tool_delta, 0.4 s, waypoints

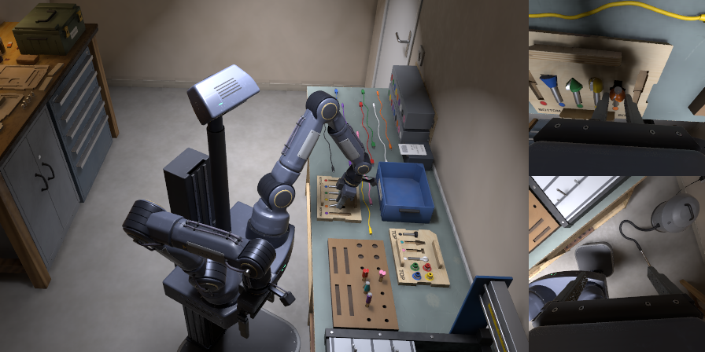R -18 1068 685, 0 100 0, -52 0 -85, 110. L 304 1383 1410, -28 96 2, -8 0 -100, 27. Base. Camera 1426, 0 66 75, 100 0 0

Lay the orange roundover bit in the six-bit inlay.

R500500500 L501499508500500500495 B500500500
